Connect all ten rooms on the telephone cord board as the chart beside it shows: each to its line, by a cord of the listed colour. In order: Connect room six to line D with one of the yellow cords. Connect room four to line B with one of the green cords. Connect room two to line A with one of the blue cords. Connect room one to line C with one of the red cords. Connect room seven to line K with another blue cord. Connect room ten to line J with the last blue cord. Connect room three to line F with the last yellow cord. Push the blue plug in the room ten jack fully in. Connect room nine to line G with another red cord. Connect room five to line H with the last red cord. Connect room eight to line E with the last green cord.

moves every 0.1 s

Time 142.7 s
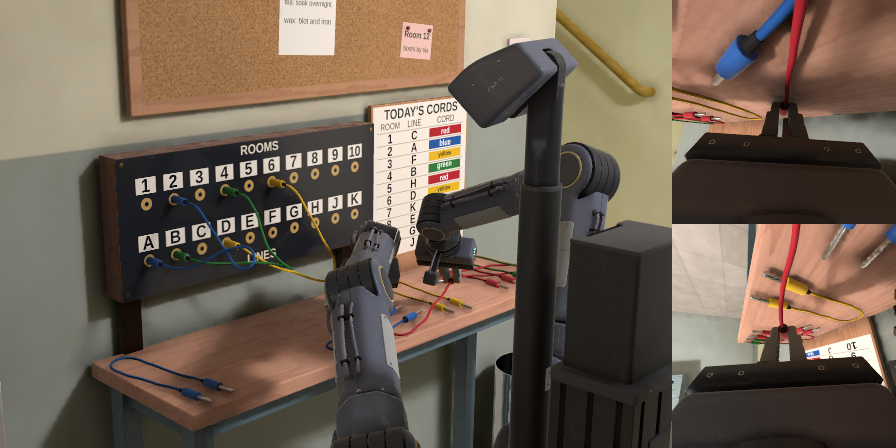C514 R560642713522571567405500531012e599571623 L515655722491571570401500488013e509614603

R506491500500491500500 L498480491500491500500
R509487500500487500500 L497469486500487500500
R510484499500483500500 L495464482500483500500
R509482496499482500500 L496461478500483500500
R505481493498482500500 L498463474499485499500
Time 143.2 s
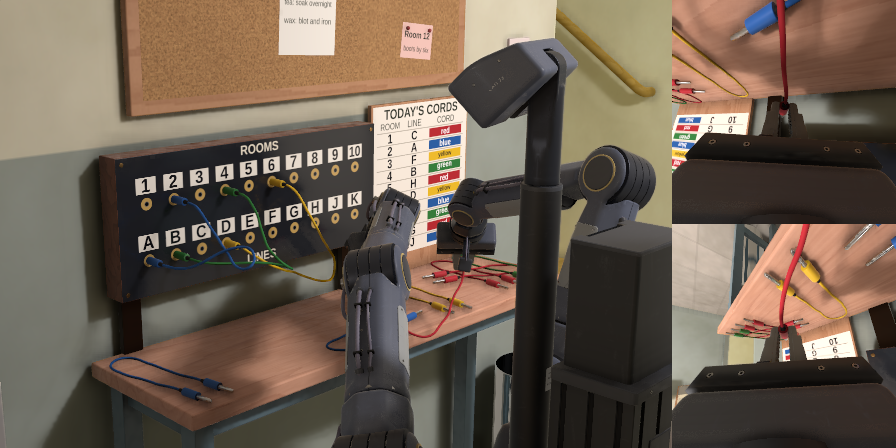C514 R565634713502572569400500503012e610572614 L514637713473571565408500461013e516606598

R499479489497482499500 L498467467497488498500
R493479484496483498500 L499472462495492498500
R487477477494483498500 L500473455494495497500
R483477473493483497500 L501477451493498496500
R481477471493483497500 L503478448493500496500e485467465
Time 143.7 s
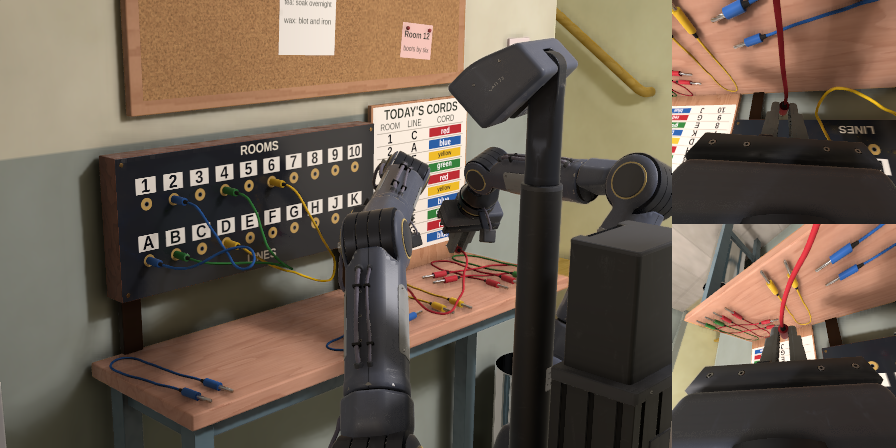C514 R559622702483579559404502470012e618574607 L513623690470578555413501451013e515589584

R479477470492484497500 L503478448493500496500e485471465
R478476469493484497500 L502478448493500496500
R477478468493485497500 L502478449493500496500
R476481468495487498500 L498479451494499497500
R473483468496487499500 L492479453495499498500
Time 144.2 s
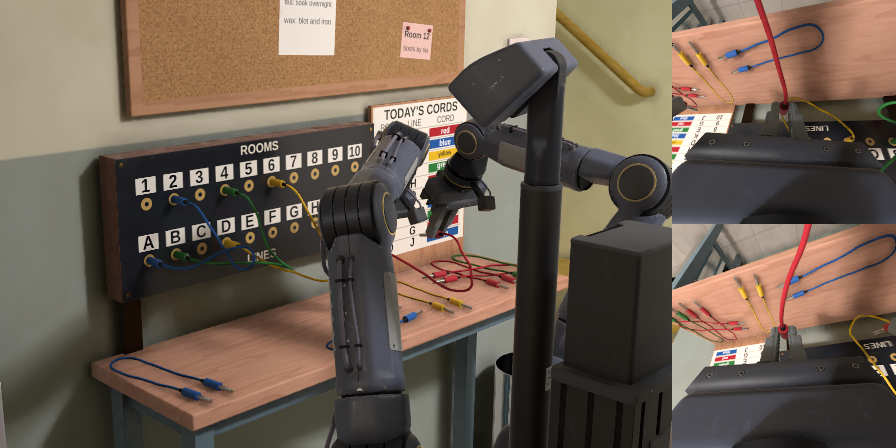C514 R546611685472586543417501445012e620574609 L513611663475586545413500450013e507575564

R471485467497489500500 L485481457497500498500
R468488467499491501500 L478483461
R465491466501492502500 L470484465500500501500
R462493465502493503500 L464483467502500502500
R460495464503494504500 L459484470504500502500
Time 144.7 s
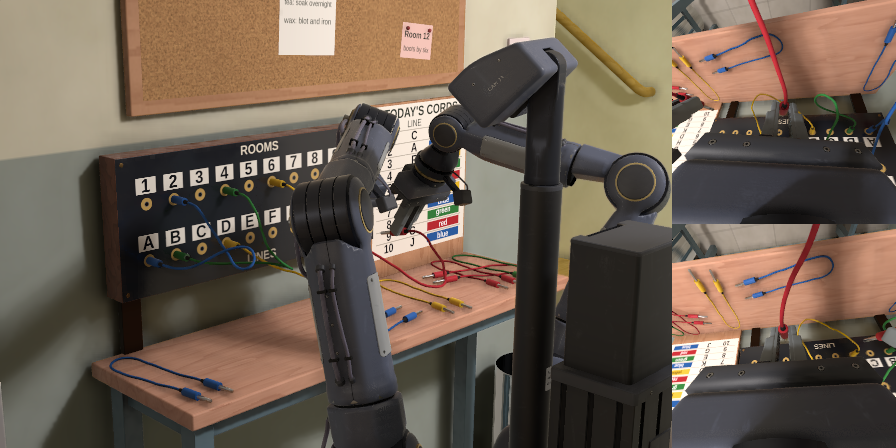C514 R527606667463585538427499432012e617574612 L498602643474585546413500451013e499569544

R459497464504495504500 L456485471505500503500
R459497464504496504500 L454486472505500503500
R460496465504496504500 L456486472504500503500
R459496465504495505500 L455485472504500503500
R460497465504495505500 L455485472505500503500
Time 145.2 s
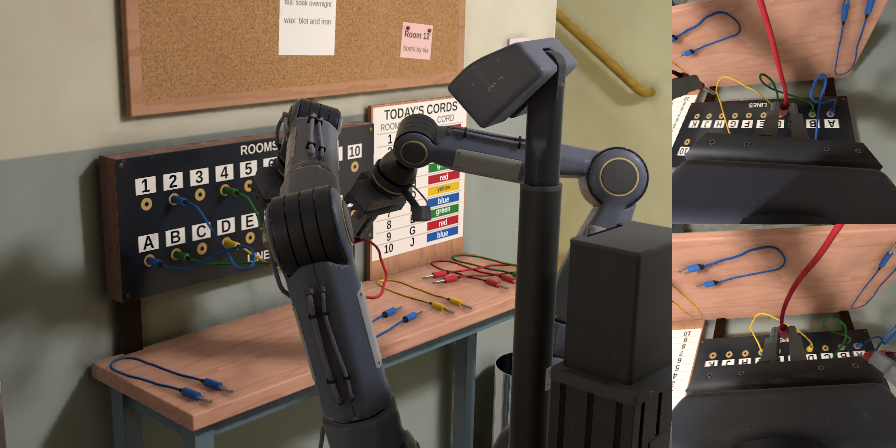C514 R504605648454579541433499426012e609572616 L472594629470579553413500451013e492569524

R460497464504495504500 L455485472505500503500
R460496465503495504500 L456486472505500503500
R461497470503496504500 L457486472505499503500
R461498476503497504500 L458486473505499503500
R462499486503499503500 L465487478504500503500
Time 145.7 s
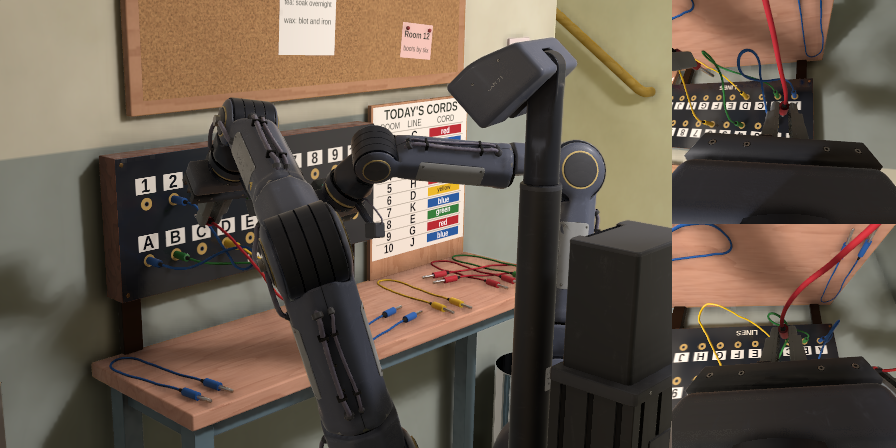C514 R481603633446573542438499422012e592569619 L448587614466572560413500450013e492571510

R463501498503501503500 L476491485503500502500
R465503512502504502500e465501498 L488495492
R467505523501506501500
R469507529500507501500
R472510531500507501500
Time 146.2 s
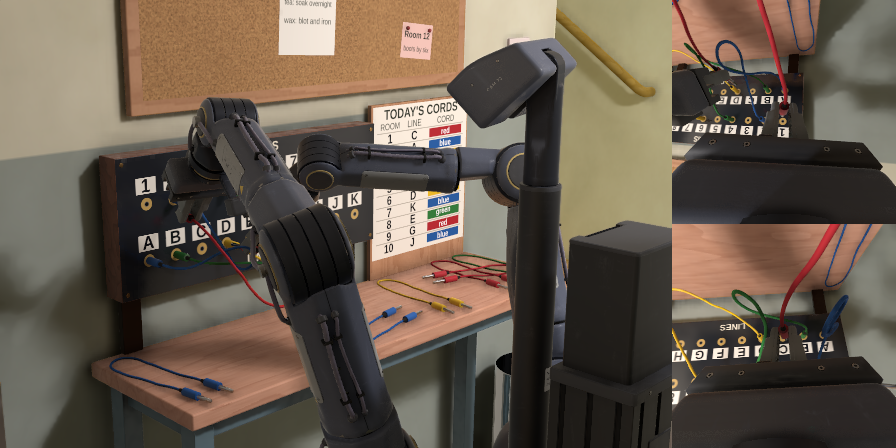C514 R462607643449571549430500428012e572571619 L443585611465571562413500450013e492571507

R479516526501505500500
R485521517501503500500
R491519511
R495515507
R499508502
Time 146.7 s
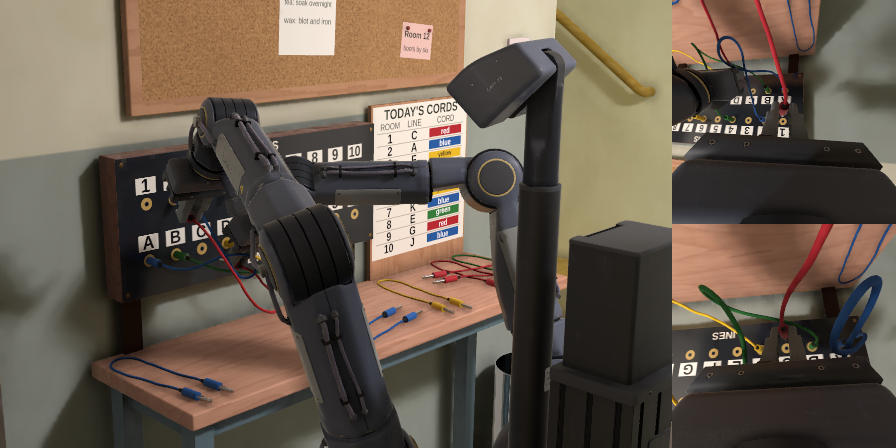C514 R455616651451571551428500431012e563573621 L443585611465571562413500450013e492571507

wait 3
R501499500
hold
L502500500
R501499501 L503500500
hold
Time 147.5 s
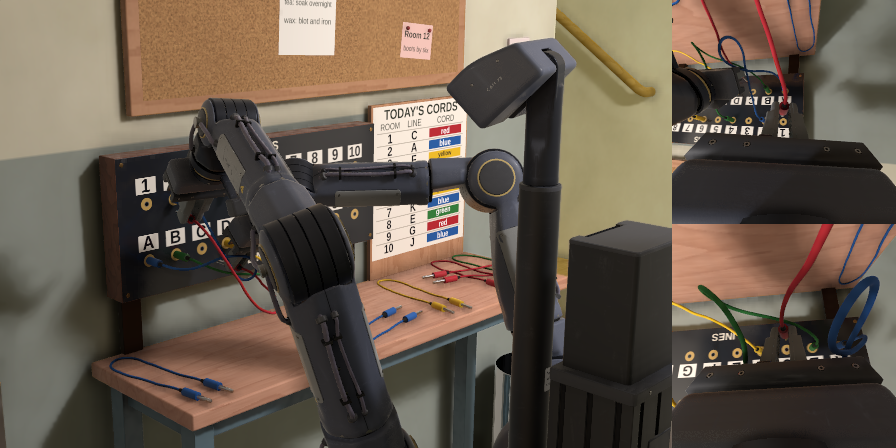C514 R455616651451571551428500431012e562573621 L443585611465571562413500450013e492571507

hold
hold
R500494501 L501499500
R497490505
R491491511
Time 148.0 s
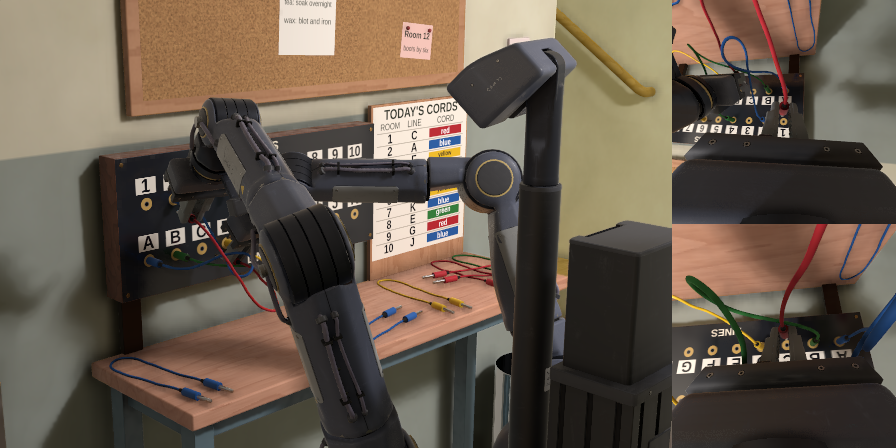C514 R454614653451571551428500431012e562574622 L443585611465571562413500450013e492571507

R485495516
R485498516
R488499513
R490499511
R492499510
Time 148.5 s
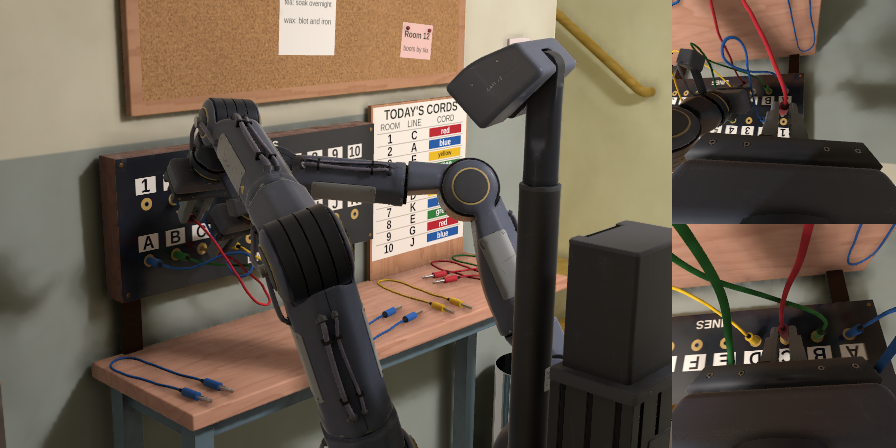C514 R447613660451571551428500431012e554577624 L443585611465571562413500450013e492571507

R492499510
R492499510
R490499511
R490499512
R490500512
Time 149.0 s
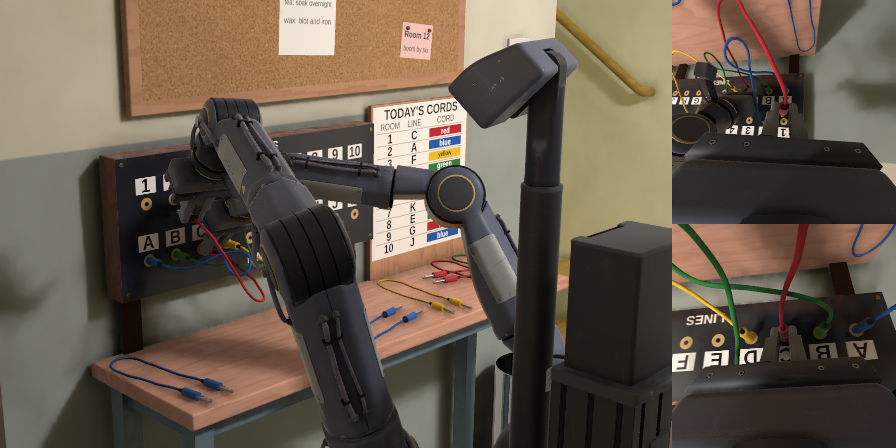C514 R443613664452572551427500431012e548581625 L444585611465571562413500450013e492571507

R492500511
R493499509
R493499509501499502500
hold
hold
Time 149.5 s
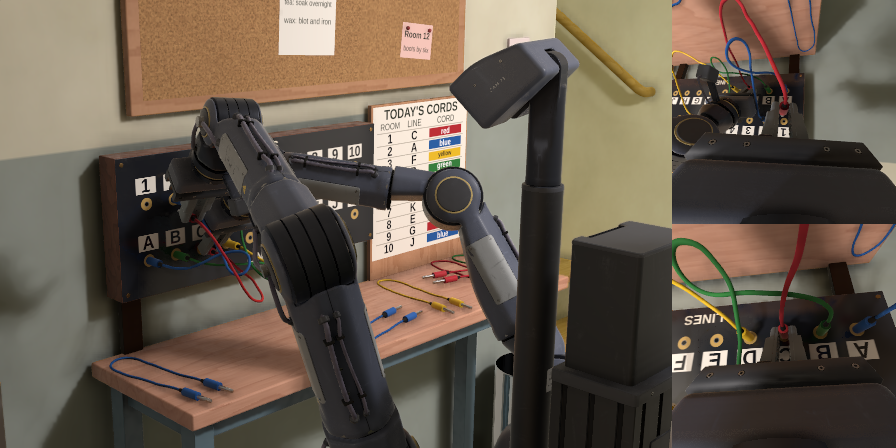C514 R443613664452572550428500431012e547582626 L444585611465570562413500450013e492571507

hold
hold
R497499504501500501500
R500499500500500500514
R501499499
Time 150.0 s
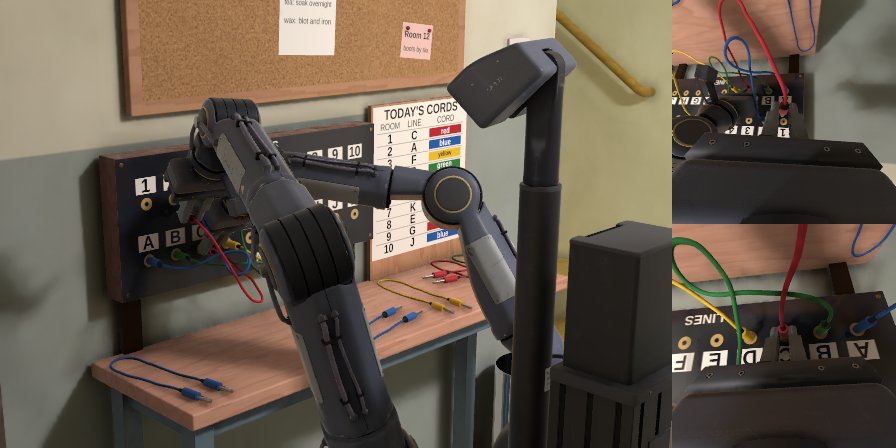C514 R443613664453573550427500431012e547581625 L443585612465571562413500450013e492571508

hold
hold
hold
hold
R503499498 L501500502
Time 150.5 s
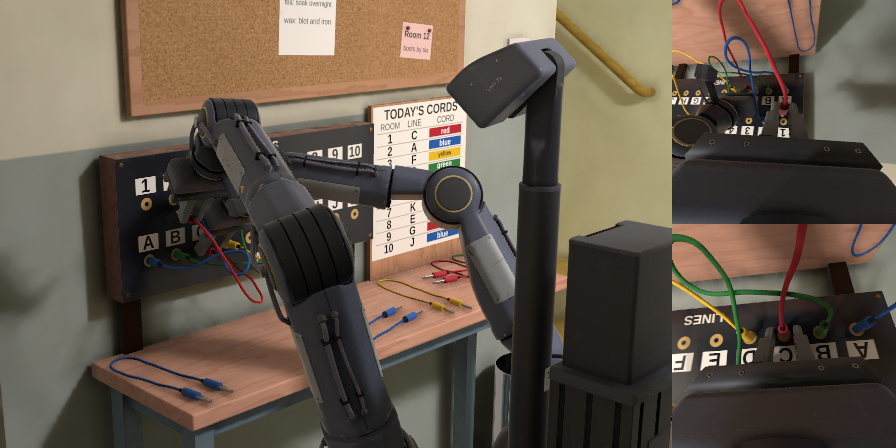C514 R443613664452572550427500431026e548581625 L443585612465571562413500450013e492571507

R509498492 L500503515500496500500
R516496485 L499507529500491500500
R524494478500498500500 L497508534500489501500
R530493472500497500500 L492508531500488501500
R530494474500493501500 L486508525500489501500
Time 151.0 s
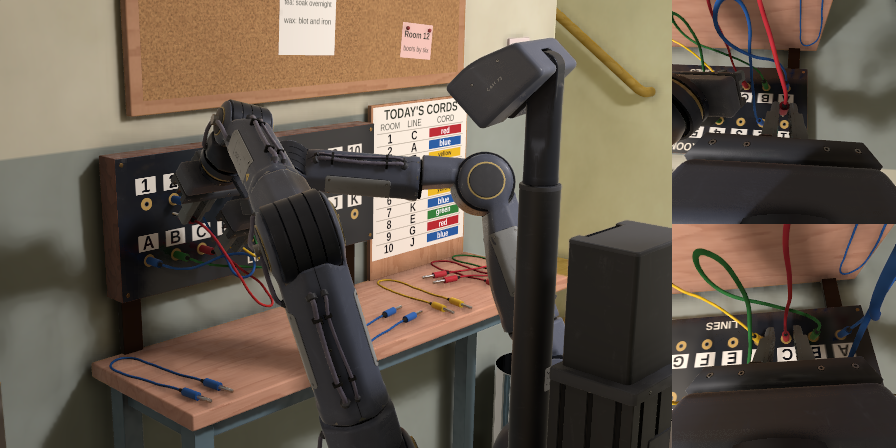C514 R454611653450572548430500428026e559575623 L440590627455571554423500436013e490570521

R527495479500489501500 L483508520500491500500
R525497484499486500500 L489504512501495500500
R525498485500484501500
R525498487500482501500 L501499499
R524498487500481501500
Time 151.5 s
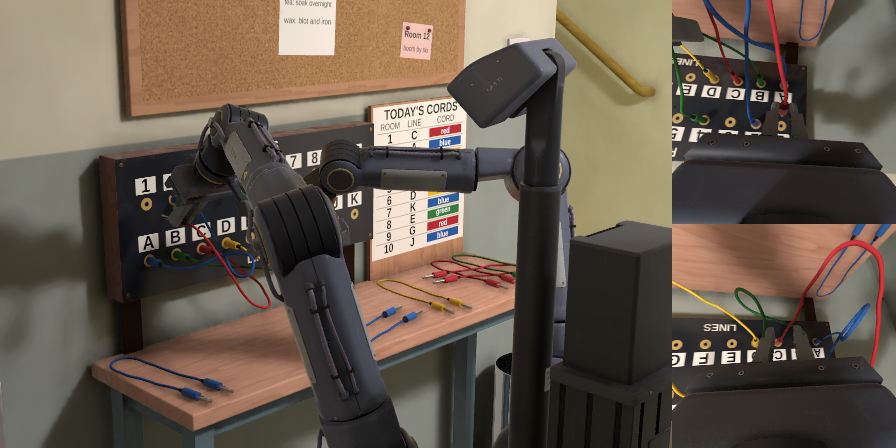C514 R467610645437571531454499411026e581571624 L436592631451570552428500431013e489570529

R522499488499482501500
R522499487499482501507
R523500487500481502500
R522502485500481502500
R519505483500481501500
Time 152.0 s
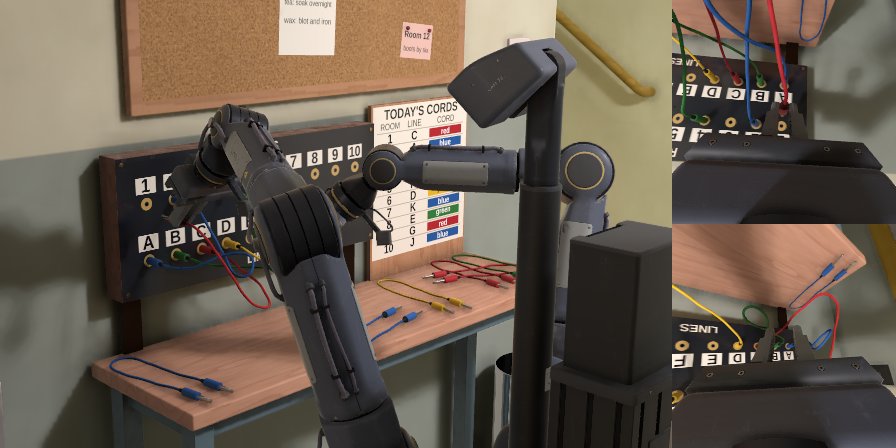C514 R479610637428569507488497401029e598571622 L436592631451570552427500431013e489570529

R517509482500481501500
R513513483500481501500
R509517484500481501500
R505520487500480501500
R501521490500481501500
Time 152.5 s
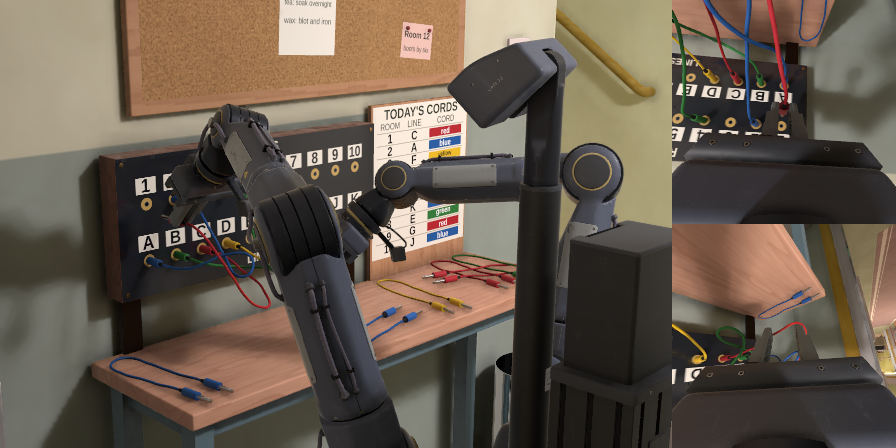C514 R484619629428567481524497403033e602571620 L436592631451570552427500431013e489570529

R498523493500481502500
R496522496500481502500
R494520500500481501500
R492518504501481501500
R489515508501481502500
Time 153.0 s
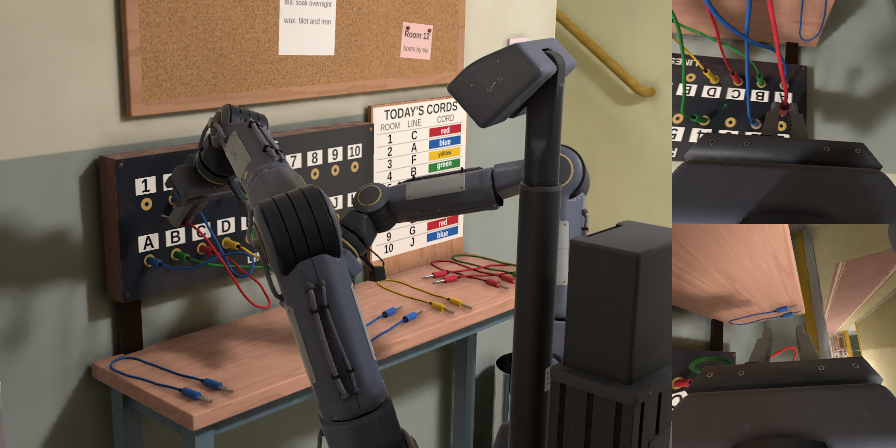C514 R480631630438565457556499417033e591574631 L436592631451570552428500431013e489570529

R488512510500482502500e472516533
R489510509500485501500
R493507507500490501500
R497503502500495501500
hold
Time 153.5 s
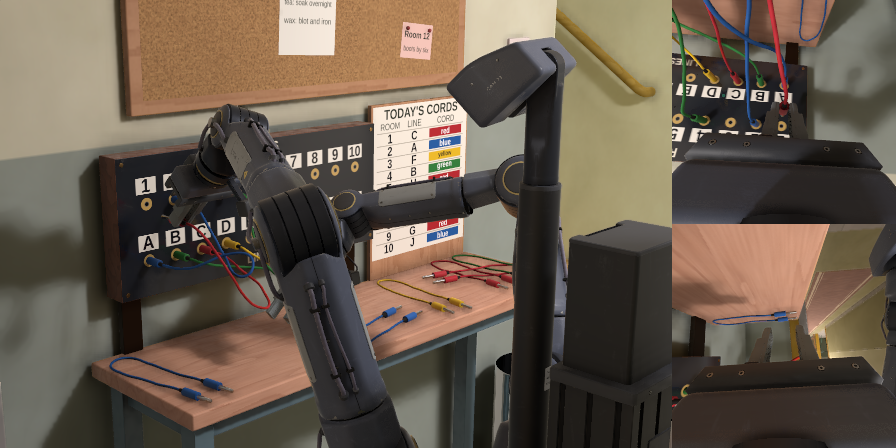C514 R476635633447564444572500431033e581580643 L436592631451570552427500431013e489570528

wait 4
R500499499
hold
hold
hold
L496497503
L492495508500500501500
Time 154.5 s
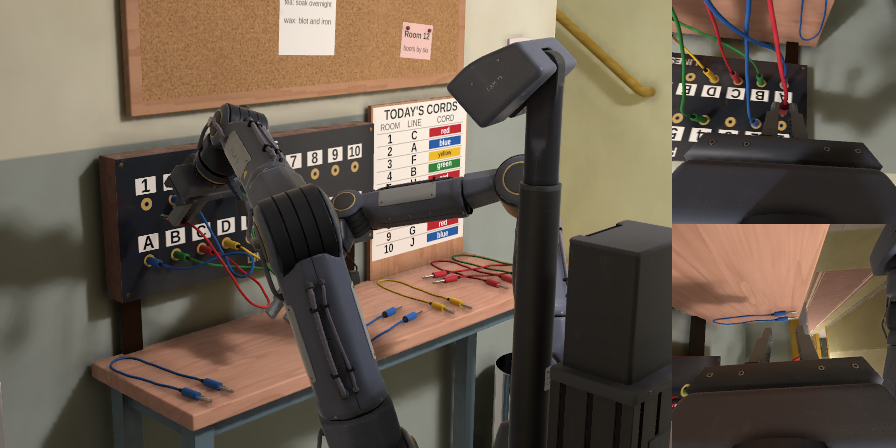C514 R476635633447564445572500430033e581580643 L435591632451570552427500431013e488570529

L488493513
L485491515501500501500
L486494513
L489497510
L491498509
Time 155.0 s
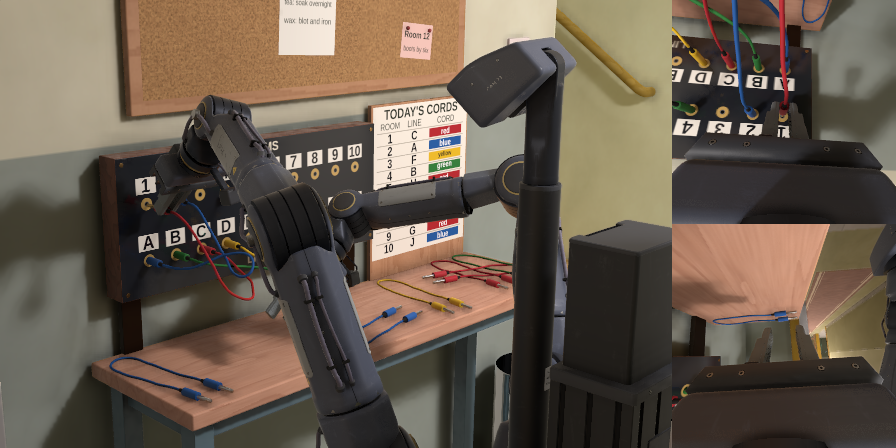C514 R476635633447564445572500430033e581580643 L428588639450570552427500431013e486572539

L491499509
L492500509
L491500509
L490500510501500501500
L488500512
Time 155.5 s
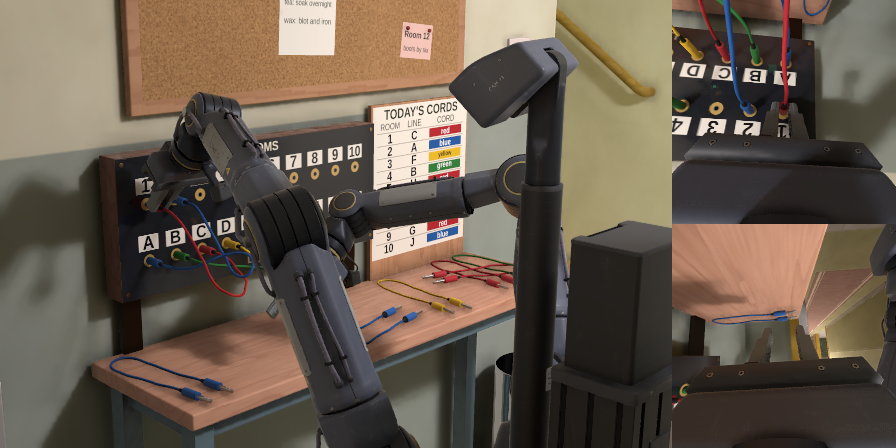C514 R476635633446564445572500430033e580580643 L425588643451571551427500431013e484574546

L487500513
L490500510
L492500508
hold
hold
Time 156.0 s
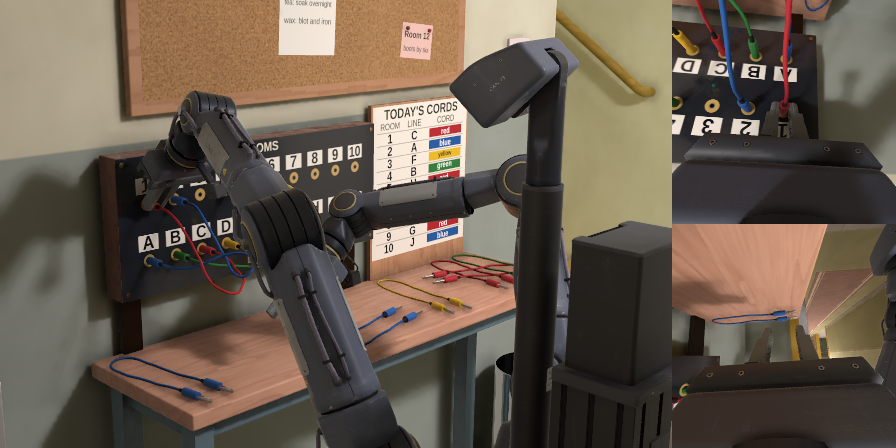C514 R476635633446564445572500430033e580581644 L423588645451571551428500431013e483575550

hold
L497500503501500501500
L501499500500500500513
L501499499
hold
hold
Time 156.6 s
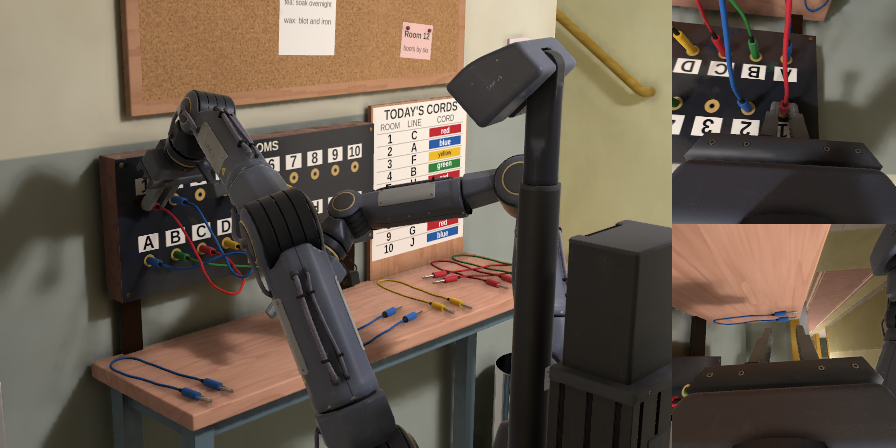C514 R476635634447564445572500430033e580581644 L423588645451571550428500431021e483575549

hold
L502499499
L503499498
L507497493
L512495486
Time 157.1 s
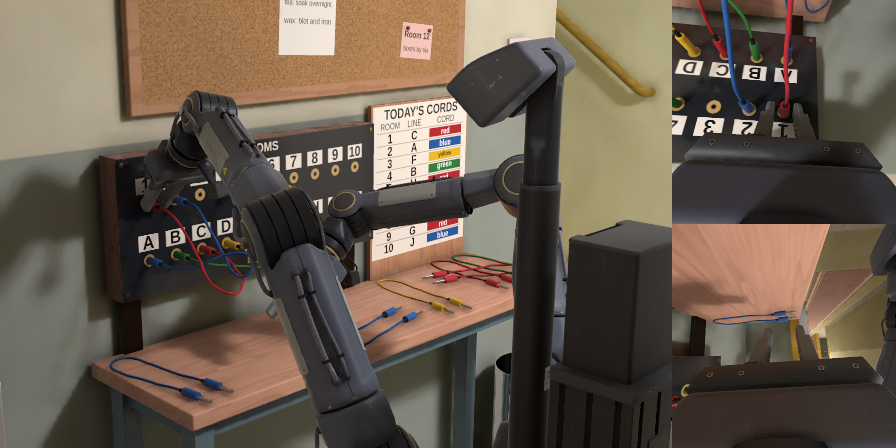C514 R476635633447564445572500430033e581580643 L424588644451571551428500431026e484574547

L519492476499499499500
L523491468498499498500
L524491461497498496500
L522494459495497494500
L524501461494497493500
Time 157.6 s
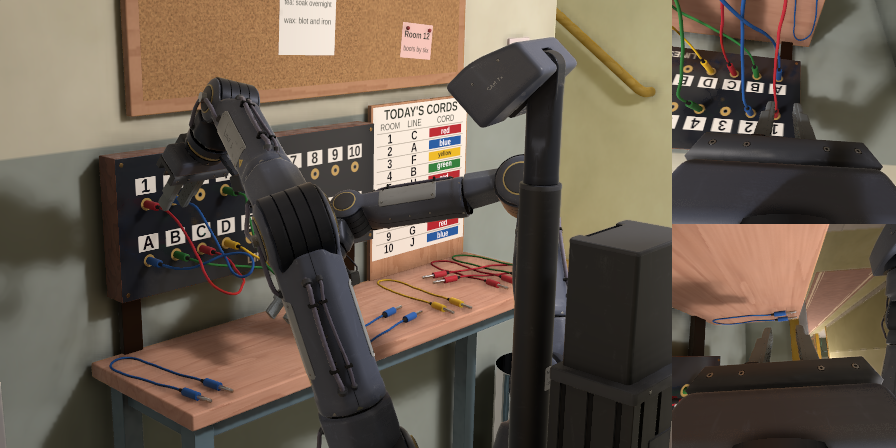C514 R476635633447564445572500430033e581580643 L435584626454576546430500429026e488570532

L527510464494497493500
L528519470494497493500
L528526475494497493500
L524533481494497493500
L517537487494497493500
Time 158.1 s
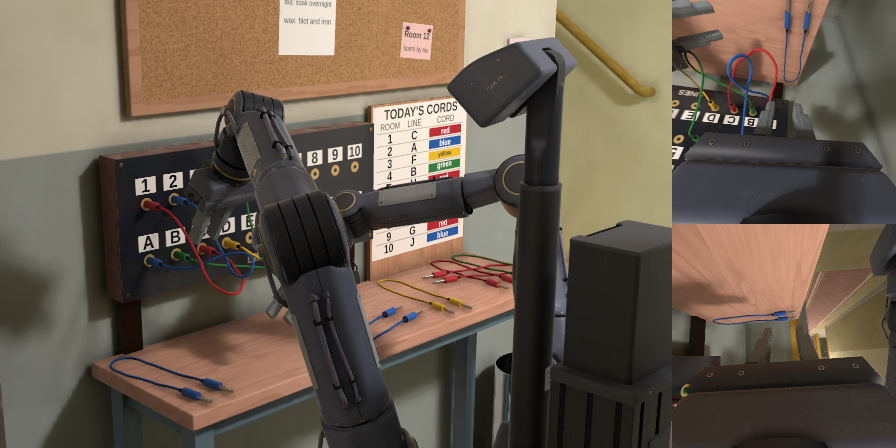C514 R476635633447564445572500430033e581580643 L449596611462586535434501425026e491569518

L512542492494497493500
L509545495495497493500
L507547497495497493500
L505547498494496494500
L504549499494496493500
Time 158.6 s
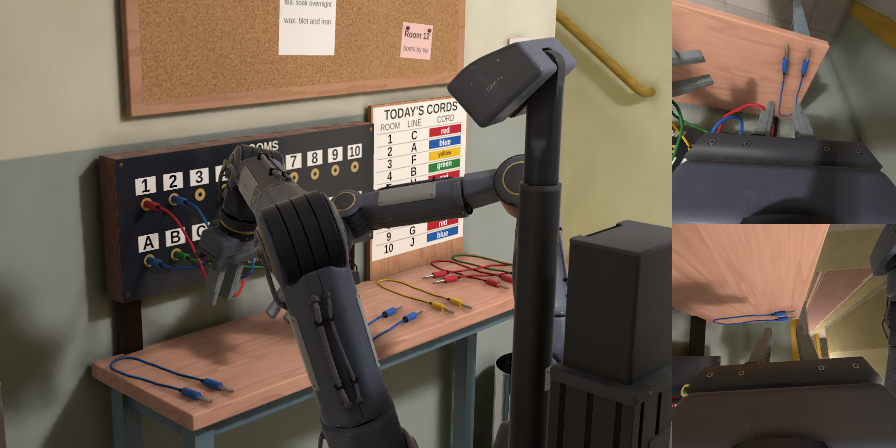C514 R476635633447564445572500430033e581580643 L454621608471593523439500421026e490569519

L504547499494497493500
L504537499496498495500
L503526499497499496500
L501513499
L501503500
